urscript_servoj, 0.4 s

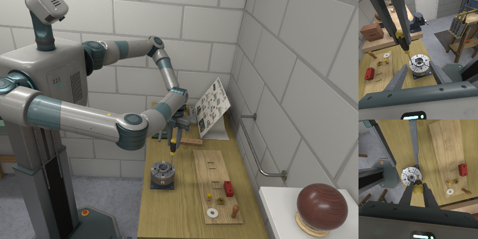R joints 82 -10 -92 79 -98 88 1, 525 203 249, 0 -1 -100, 100 -4 0, 31. L joints 75 77 -110 115 -45 28 -84, 467 277 197, 17 -77 -61, -98 -22 0, 75. Torso joints 918. Camera 843 -751 1043, -25 80 -54, 93 35 8
servoj([1.4374, -0.1716, -1.6053, 1.3800, -1.7020, 1.5402, 0.0247]) # right
rq_move(194) # right
servoj([1.3008, 1.3374, -1.9260, 2.0000, -0.7914, 0.4939, -1.4637]) # left
rq_move(106) # left
set_torso([0.918])

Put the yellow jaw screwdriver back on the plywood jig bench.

servoj([1.4518, -0.0712, -1.5352, 1.5132, -1.6853, 1.4955, 0.0097]) # right
rq_move(213) # right
servoj([1.2923, 1.3415, -1.9123, 2.0110, -0.7718, 0.4868, -1.4821]) # left
rq_move(136) # left
